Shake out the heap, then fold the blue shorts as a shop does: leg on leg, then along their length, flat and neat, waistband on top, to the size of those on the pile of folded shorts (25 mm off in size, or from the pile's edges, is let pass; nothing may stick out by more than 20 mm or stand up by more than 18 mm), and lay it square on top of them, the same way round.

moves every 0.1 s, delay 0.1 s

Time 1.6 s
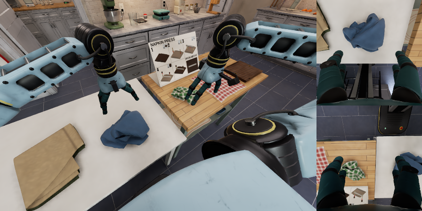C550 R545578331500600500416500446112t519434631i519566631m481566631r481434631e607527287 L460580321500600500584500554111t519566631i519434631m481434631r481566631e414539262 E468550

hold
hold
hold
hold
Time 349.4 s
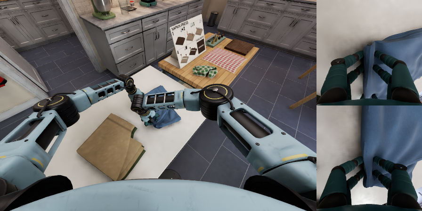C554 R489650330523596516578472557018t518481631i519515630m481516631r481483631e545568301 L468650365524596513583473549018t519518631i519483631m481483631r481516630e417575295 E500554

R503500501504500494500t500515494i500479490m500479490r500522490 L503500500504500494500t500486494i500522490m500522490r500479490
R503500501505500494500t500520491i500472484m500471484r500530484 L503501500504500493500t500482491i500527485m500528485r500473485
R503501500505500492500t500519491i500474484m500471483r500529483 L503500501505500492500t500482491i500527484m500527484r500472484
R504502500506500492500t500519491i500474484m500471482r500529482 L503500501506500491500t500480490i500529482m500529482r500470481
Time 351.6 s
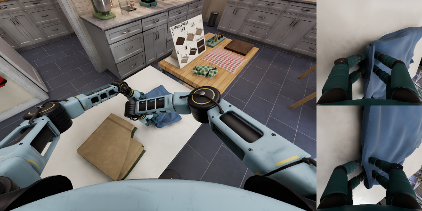C554 R491650331538588527571453552002t518488628i519506627m481510629r481491628e537568299 L469650366540588523576453545006t519513629i519491628m481490628r481511629e410578290 E500554

R504487501500501500500 L503485501502499497500
R504482501 L503481501502499497500i500529481
R504479501500502500500r500530480 L504478501503499496500
R504478500 L503477501503499496500
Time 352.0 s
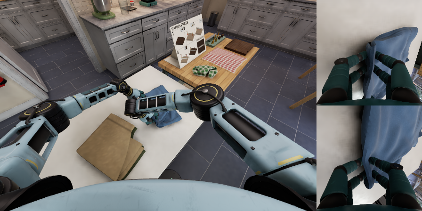C554 R491645331538588527572453552002t518488628i519506627m481510629r481491628e539565300 L470645366543587525574450544005t519513629i519492628m481491628r481511629e407577289 E500554

R504481500 L503480500502499496500
R503485500500501500500 L502484500
R502491500 L502490499501500498500
hold
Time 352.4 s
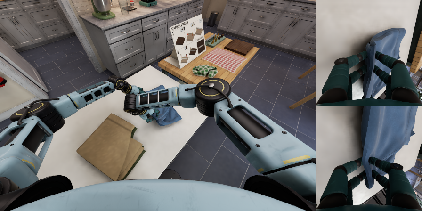C554 R492639332538589526573454551002t518488628i519506627m481510629r481491628e541561301 L471639367546584528572446544005t519513629i519492628m481491628r481511629e405575288 E500554

L501498499
hold
hold
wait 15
R504495500 L503495501501500499500
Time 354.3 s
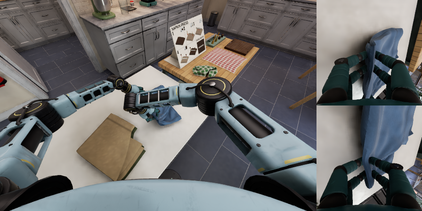C554 R492639332539588526573453550002t518488628i519506627m481510629r481491628e540561301 L471639367547584528571445544005t519513629i519492628m481491628r481511629e405575288 E500554

R506490502500501500500 L506491502502500498500
R510485505 L510485505502500497500
R512481506500502500500 L512481506503500496500
R514479508 L514479507503500495500
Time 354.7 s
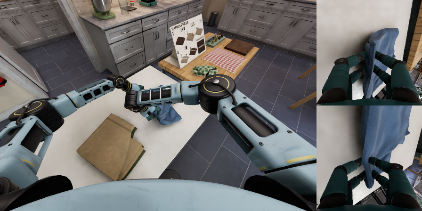C554 R495635334539588526573453550002t518488628i519506627m481510629r481491628e544559303 L474635369549582530570442542005t519513629i519492628m481491628r481511629e406575289 E500554

R514478507500502501500 L514478507504500494500m500529481
R514478508 L514478507504500494500
R514479507500502500500 L514479507504500495500
R512481506 L512482506503500496500
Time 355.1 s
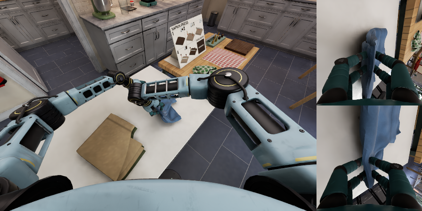C554 R499627337538589525575454548002t518488629i519506627m481510629r481491628e549554304 L478627372555577533566436540005t519513629i519492628m481491628r481511629e406574290 E500554

R510485505 L509485504502500496500
L506490502
R503495500
hold
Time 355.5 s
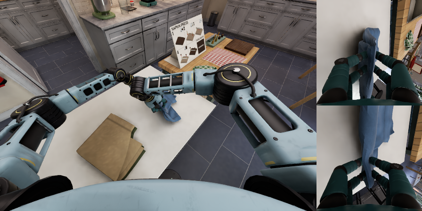C554 R502624338539589525575454548002t518488629i519506627m481510629r481491628e551552304 L481624373557575534564433539005t519513629i519492628m481491628r481511629e407573290 E500554

R501499499
L501499499501500500500
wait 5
B499500502
B499499504
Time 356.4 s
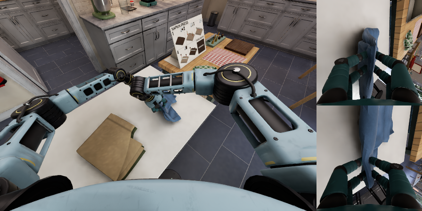C554 R502624338539589525575454548002t518488629i519506627m481510629r481491628e551552304 L481623373557574535564433538005t519513629i519492628m481491628r481511629e407573290 E500554

L500499498 B498499505
B497499506
B496499508
B496499510
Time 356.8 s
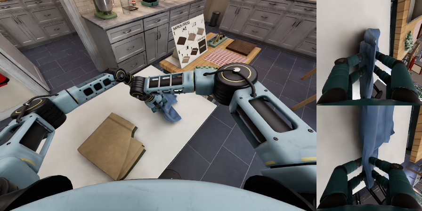C554 R502624338539589525575454548002t518488629i519506627m481510629r481491628e550552304 L481624373557574535564433538005t519513629i519492628m481491628r481511629e407573290 E500554

B496498512
B495498513
B494498514
Lt500478489 B493498516
